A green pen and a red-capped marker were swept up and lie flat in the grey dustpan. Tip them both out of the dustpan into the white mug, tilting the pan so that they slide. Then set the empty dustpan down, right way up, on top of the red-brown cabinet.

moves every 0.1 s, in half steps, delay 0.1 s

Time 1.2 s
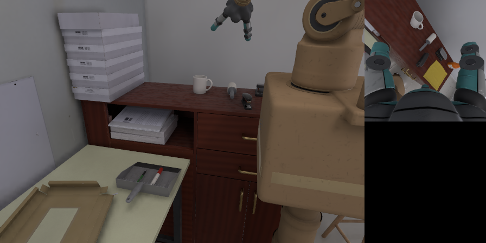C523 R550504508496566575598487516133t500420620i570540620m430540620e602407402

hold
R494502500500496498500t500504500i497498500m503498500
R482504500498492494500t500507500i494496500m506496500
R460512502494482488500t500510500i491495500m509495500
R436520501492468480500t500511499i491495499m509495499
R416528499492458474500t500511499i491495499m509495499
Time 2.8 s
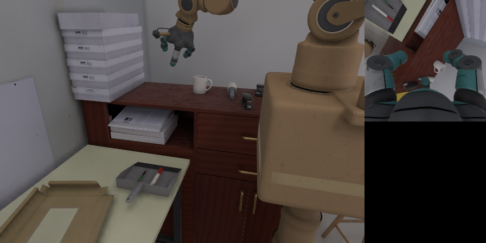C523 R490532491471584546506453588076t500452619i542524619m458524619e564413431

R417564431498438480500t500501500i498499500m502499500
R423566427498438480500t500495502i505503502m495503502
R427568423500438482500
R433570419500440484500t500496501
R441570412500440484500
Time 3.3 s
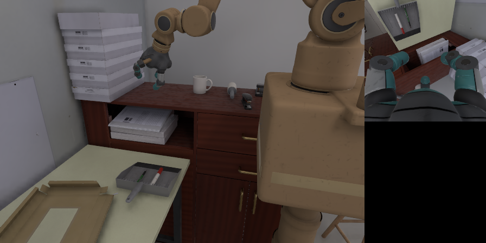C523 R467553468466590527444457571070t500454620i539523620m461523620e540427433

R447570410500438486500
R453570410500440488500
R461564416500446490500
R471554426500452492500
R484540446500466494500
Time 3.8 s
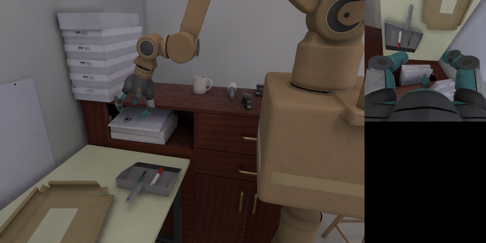C523 R456570447466593512413464535072t500453620i540523620m460523620e526438429

R492524466498478498500
R496512484498488498500
R500504496
R500500498500500500500
hold
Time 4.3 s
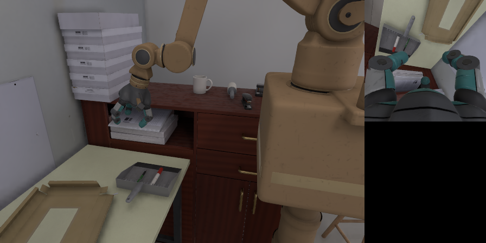C523 R454575440467594507408466522072t500453620i540523620m460523620e521443427

hold
R502502502
R502508502e500508502
R500516500e502516500
R500524500e500526498
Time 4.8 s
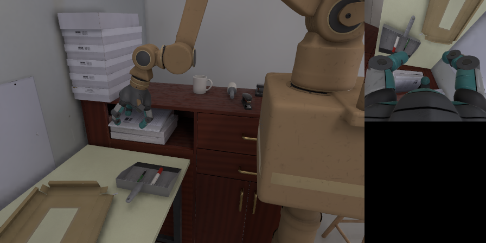C523 R454577440467594507409466522072t500453620i540523620m460523620e521445427

R500530500e504532500
R500538500e502540500
R502546500e498546500
R502552500e494552502
R500552500e494550502
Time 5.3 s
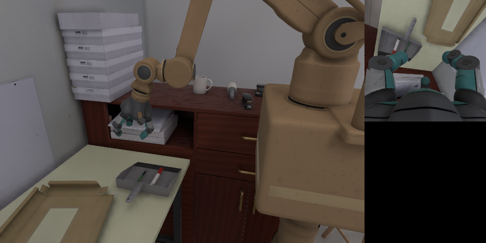C523 R455587440467594507409466522072t500453620i540523620m460523620e521454427

R500542500e496542502
R500534500e502536498
R502538500e502540500
R502542500e500544500
R500542500e500544500
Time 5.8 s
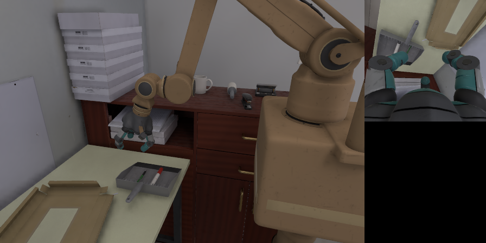C523 R455601440467594507409466522072t500453620i540523620m460523620e521469427

R500542500e500544500
R500544500e500544500
R500540500e498540500
R500534500e500536500
R502536500e502538500
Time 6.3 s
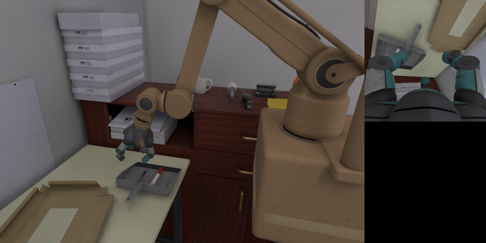C523 R454611440467594507409466522072t500453620i540523620m460523620e520478427

R502542500e500544500
R500544500e500544500
R500540500e498540500
R500536500e500536500
R500532500e500534500
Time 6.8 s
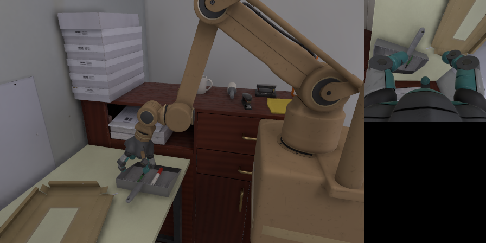C523 R454622440467594507409466522072t500453620i540523620m460523620e520490427

R500534500e502536500
R502540500e502542500
R502542500e500544500
R500544500e500544500
R500540500e500540500
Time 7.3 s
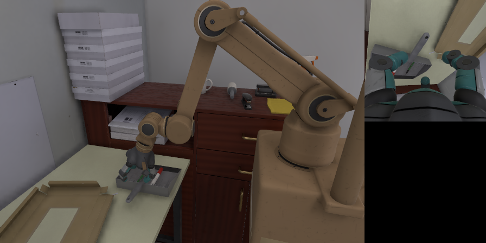C523 R455633440467594507409466522072t500453620i540523620m460523620e521500427

R500536500e500536500
R500532500e502534500
R500534500e502536500
R502534500e504536500
R500528500e508532498
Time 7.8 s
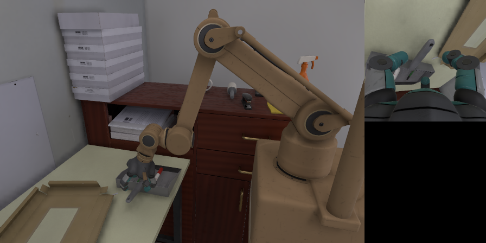C523 R454644440467594507408466522072t500453620i540523620m460523620e521513427

R500520500e506522500
R502512500e500512500
Re498504500
R500502500
hold
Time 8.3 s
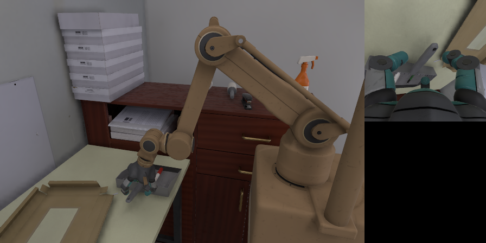C523 R454647440467594507409466522072t500453620i540523620m460523620e521516427

hold
R494504506500500498500
R486508510500502494500
R482514514502504484500
R482518514504504474500
R484522514506506468500
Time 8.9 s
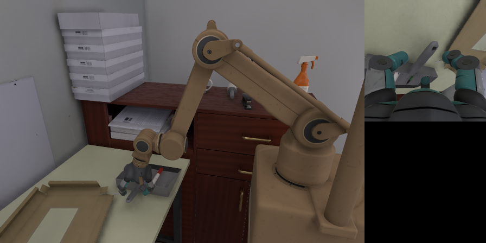C523 R451650443475597508406474523072t500453620i540523620m460523620e520518427

R486526514506506468500
R488534512504504474500
R492540510502504484500
R496542508502502492500
R498538506
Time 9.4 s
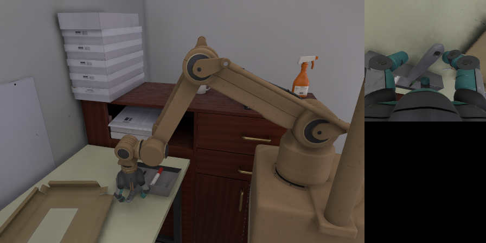C523 R448660446498599513404495527072t500453620i540523620m460523620e512532428

R500530504
R500522502
R500512500
hold
R502500500
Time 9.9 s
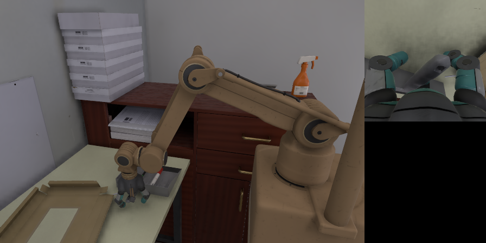C523 R448665447499599513404495526072t500453620i540523620m460523620e510536428

hold
Rt500508500i492495500m508495500
Rt500515503i492495502m508495502
Rt500513504i492495502m508495502
Rt500514503i492495502m508495502
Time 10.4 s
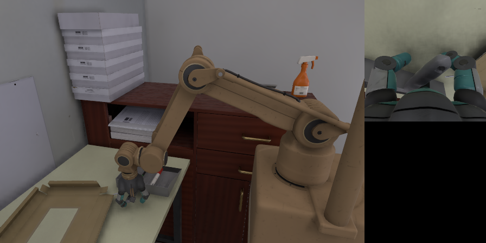C523 R448665447499599513404495526056t500464622i534520621m466520621e510536428

Rt500516500i492495501m508495501
Rt500519496i491495501m509495501
Rt500522492i491495500m509495500
Rt500524488i491495500m509495500
Rt500523485i491495499m509495499
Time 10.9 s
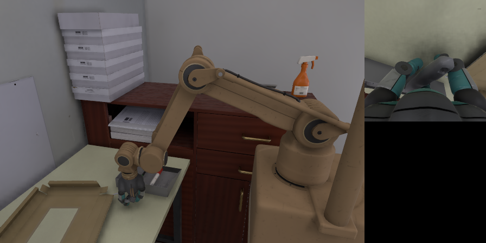C523 R448665447499599513404495526024t500489619i524514623m475514623e510536428

Rt500523482i491495498m509495498
Rt500522477i492495498m508495498
Rt500520473i492495497m508495497
Rt500517470i492495497m508495497
Rt500515471i492495497m508495497
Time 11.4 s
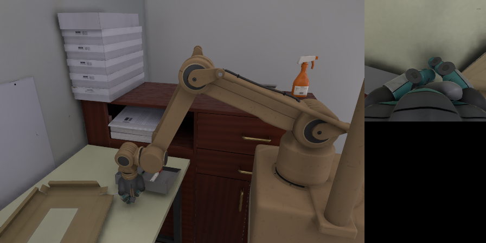C523 R448665447498599512404495526011t500511600i514508621m483510622e510536428

Rt500514471i492495496m508495497
R500496500502500500500
R500494500t500501501m508495496
Ri492496495
Rt500501501
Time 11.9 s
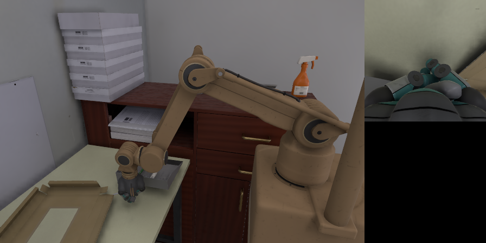C523 R448665447498599512404495526008t500514598i511506620m485509623e510536429

Rt500504495i492496495m510494494
Rt500508489m511494493
Rt500508488
hold
hold
hold
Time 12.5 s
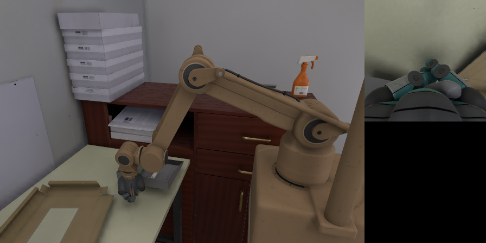C523 R448665447498599512404495526004t500513599i510506620m489506620e510536429

hold
R502496500
R502488500
R502478500e500480498
R500466500e498468498
R500456500e498458498
R502450500504500498500e500452496
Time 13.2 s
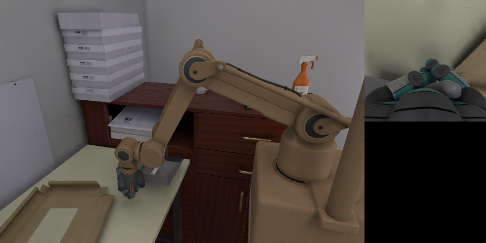C523 R448658447498599512404495526004t500513599i510506620m489506620e511529429

R502442500e504446496
R500440500e504446496
R500452500e502454498
R500456500e500458498
R500456500e500456498
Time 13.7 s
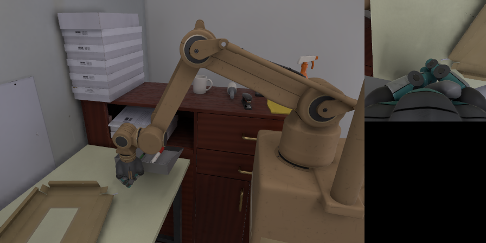C523 R448645447498599512404495526004t500514599i510506620m489506620e511518428

R502454498e500456498
R502454498e500456498
R502456500e500456498
R500454500e500456498
R500452500e500454498
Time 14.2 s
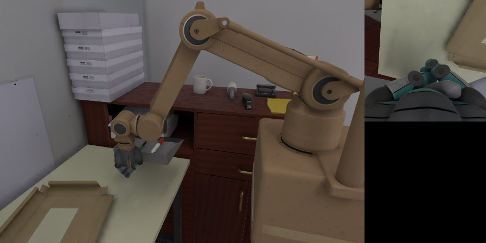C523 R448633447498599512404495526004t500514599i510506620m490506620e511506428

R502452500e500454498
R502452500e500454498
R500454500e500456498
R500454500e500456498
R500458500e498458498
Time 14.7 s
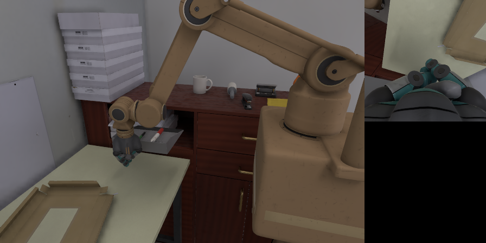C523 R448620447498599512404495526004t500514599i510506620m490506620e511491428

R502466500e496466498
R502478500e498478500
R500488500
hold
hold
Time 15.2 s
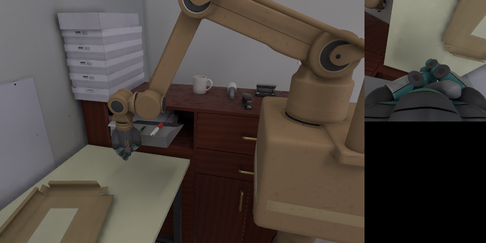C523 R448615447498599512404495526004t500514599i510506620m490506620e511486428

hold
hold
R502486498504500498500
R502470500506500498500
R502448502510500498500
R504426504514500498500
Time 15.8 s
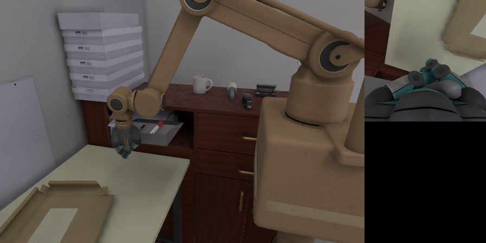C523 R448611447499599514404495526004t500514599i510506620m490506620e512481427

R504408508514500502500
R504396512512500506500
R504390518512500510500
R506392526510498516500
R508398538510498520500
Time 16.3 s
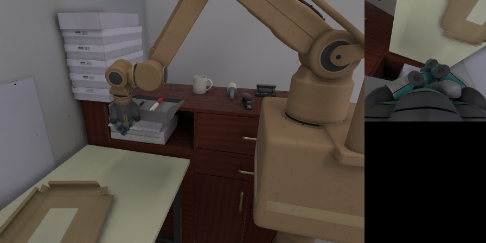C523 R449587450494597522404489526004t500514599i510506620m490506620e522464425

R512404548512500522500
R516412560512500522500
R521422572512498524500
R525436584512498524500
R529448590512500522500
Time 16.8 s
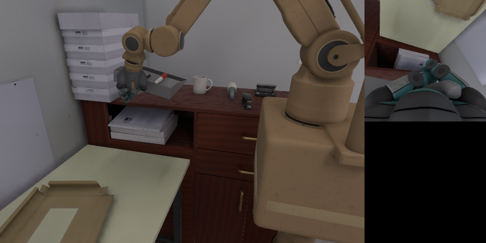C523 R452562464474592529409467523004t500514599i510506620m490506620e541447428

R531460596512500520500
R533470598512500518500
R535480602510502516500
R535486604508502512500
R533492604506500510500
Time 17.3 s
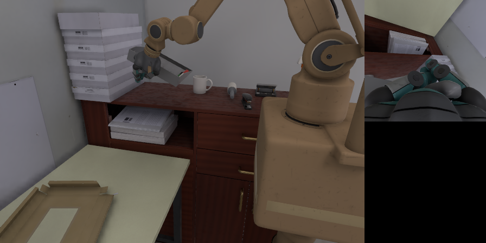C523 R459552491457583535417448520004t500514599i510506620m490506620e552442435

R533496600504500508500
R531500596504502506500
R529504590502502502500
R525508578500502500500
R523512568500502500500
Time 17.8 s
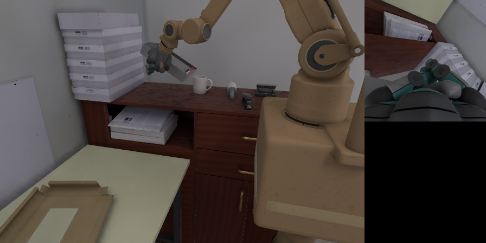C523 R468553521451579536421442521004t500514599i510506620m490506620e554446449

R518514556500500500500
R516516546
R512514532
R508512520
R504506508
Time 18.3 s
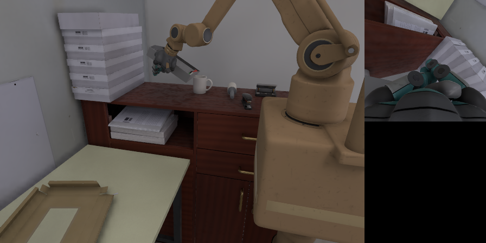C523 R471557533450580535422442522004t500514599i510506620m490506620e553450456

hold
hold
hold
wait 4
R502480502492502502500
R504458508482502508500
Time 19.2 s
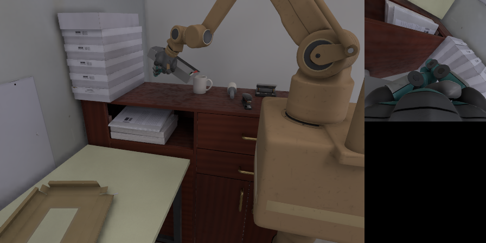C523 R472558535450580535422442522004t500514599i510506620m490506620e553451457

R512432522468500516500
R518410534456498520500
R524390552450498524500
R531380566446498524500
R537382580446498524500
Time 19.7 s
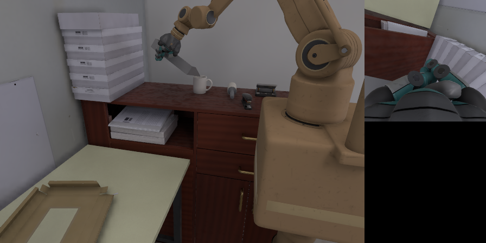C523 R476535544437577502432443546004t500514599i510506620m490506620e563450463

R541390592446498526500
R545404602448500526500
R547418604450500524500
R541444584462500520500
R528468556476500514500
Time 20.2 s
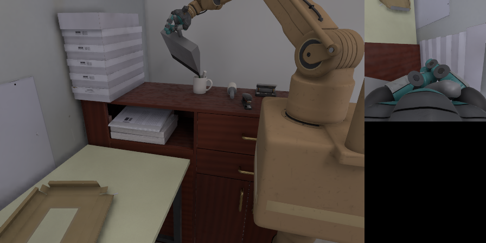C523 R486508569423554468442460571004t500514598i510506620m490506620e567474487

R512484526488500508500
hold
hold
hold
hold
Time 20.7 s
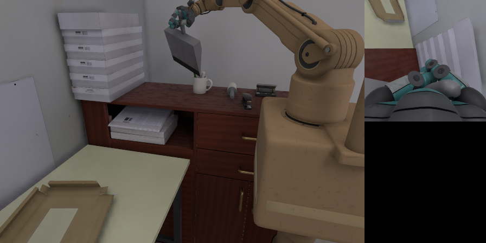C523 R488506574420548463444463574004t500514598i510506620m490506620e567482491

R496500490504498496500
R490500478506496494500
R478502458512492488500
R466506442518488482500
R453514430524486478500
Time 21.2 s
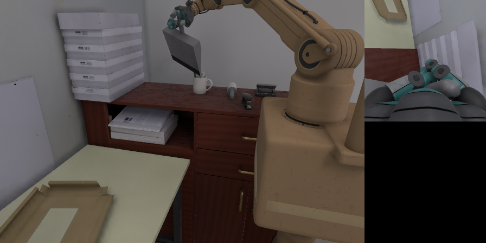C523 R485507568425554463438462569004t500514598i510506620m490506620e565473485

R449524426528482474500
R449532432528480470500
R452540444528480470500
R458552458528480470500
R462562468528480470500
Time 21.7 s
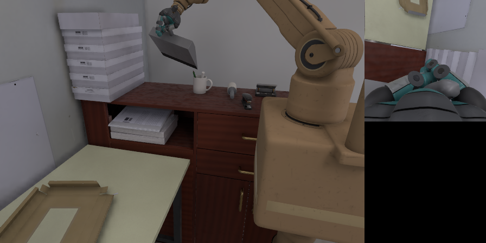C523 R472516551447579468419465547004t500514598i510506620m490506620e555465474

R466574480528478470500
R472586490528478472500
R480598500528478474500
R486608510526478476500
R492612518524480478500
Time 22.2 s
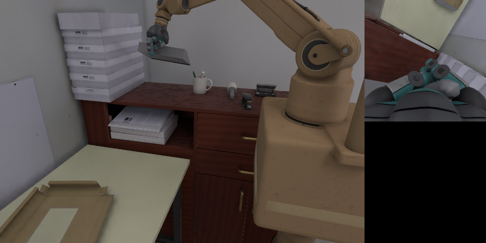C523 R465538547472594480406477524004t500514598i510506620m490506620e546471473

R496614522522482482500
R500614522518484488500
R504612520514486490500
R502608518510490494500
R498602516506494496500
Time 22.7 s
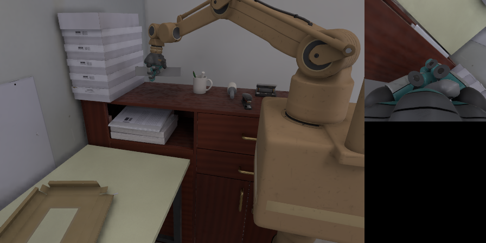C523 R464570553488599492401488505004t500514598i510506620m490506620e538489478

R500584512
R500564506
R500544500504500500500
R500526498
R500510498
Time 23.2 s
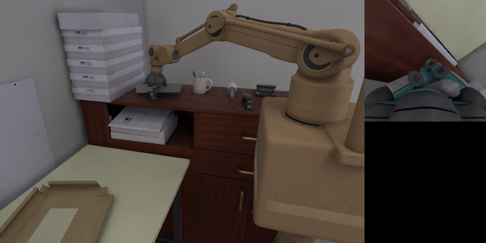C523 R463593555490599493401490502004t500514598i510506620m490506620e535506481

hold
hold
R502498500500500502500t500505492i498499499m505497497
Rt500502498i499500500m502499499
Rt500500501i500500499m500500499
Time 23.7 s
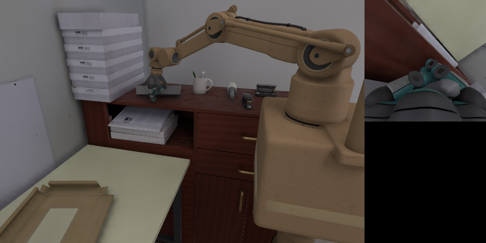C523 R463594555489599493401489502004t500514598i511506620m490506620e535506481

Ri500500497m499500497
Rt500500499i499500495m497502498
Rt500501499i500500495m497501497
Rt500495505i506503497m494503498
Rt500487511i511506499m490506499
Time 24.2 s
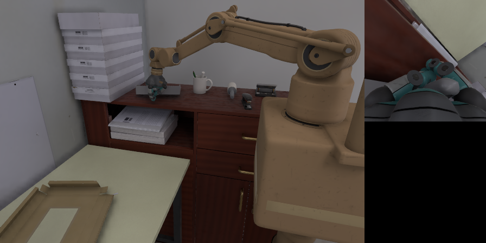C523 R463594555488599493401489502005t500512601i512507618m488507618e535506481

Rt500468515i516509499m485509500
Rt500458514i519511500m484510501
R500498500t500456506i514508502m486508502
Rt500469501i511506503m488507503
Rt500488501i509505503m490506502
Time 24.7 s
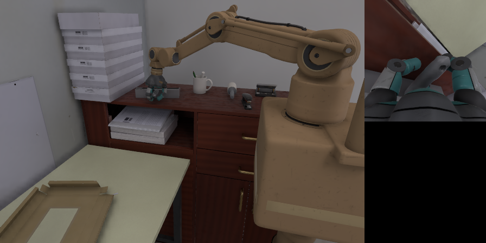C523 R463594555489599494401489502042t500473618i530517617m472516618e535506481

Rt500497502i509505502m490506501
R500498500t500499502i510506500m490506500
R500488500i506504500m493504500
R498474498i503502500m497502500
R498452496i500500499m501500500
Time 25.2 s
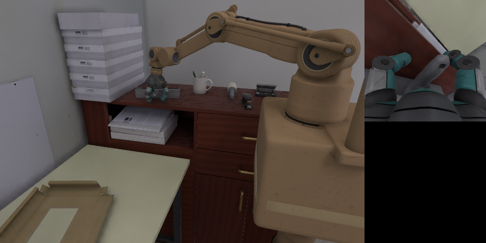C523 R463592556489599494401489502072t500458619i542524620m458524620e535504481

R500432496502500500500i499499500
R508418492510500504500i498499500m502499500
R514412486518502510500i498499500m502499500
R518422480524504514500i497498500m503498500
R520438480528504516500i497498500m503498500
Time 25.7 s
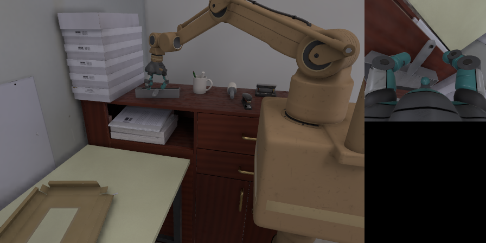C523 R465572553484599503401484502070t500458619i541523619m459524620e540479474

R520450478532504516500i497498500m503498500
R524456474532506516500
R532458466528504516500m502499500
R536462462522502512500
R530472468514502508500
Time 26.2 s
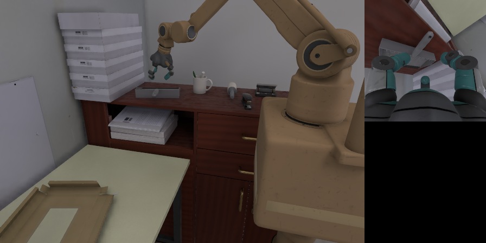C523 R471560547470591529405469499065t500458619i537522619m462522620e548459463

R518486480
R508496492
hold
hold
hold
